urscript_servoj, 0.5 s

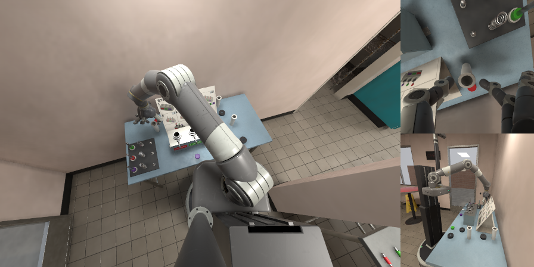R joints -39 61 14 73 -29 54 -40, 516 496 120, 0 3 -100, 14 99 3, 56, tips 0 -41 176, 30 119 162, 0 38 178, -30 123 159. Torso joints 883. Base. Head 0 63. Camera 3 157 944, 45 0 -89, -1 -100 0
servoj([-0.6747, 1.0668, 0.2409, 1.2784, -0.5145, 0.9404, -0.6995])
rq_move(162)
set_thumb([0.000, -0.041, 0.176])
set_index([0.030, 0.119, 0.162])
set_middle([0.000, 0.038, 0.178])
set_ring([-0.030, 0.123, 0.159])
set_torso([0.883])
set_base([0.000, 0.000, 0.0000])
set_head([-0.0078, 1.1023])

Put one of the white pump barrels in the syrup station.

servoj([-0.6802, 1.0797, 0.2347, 1.2792, -0.5159, 0.9181, -0.6850])
rq_move(185)
set_thumb([0.000, -0.033, 0.176])
set_index([0.030, 0.124, 0.156])
set_middle([0.000, 0.031, 0.178])
set_ring([-0.030, 0.125, 0.156])
set_base([0.000, 0.000, 0.0005])
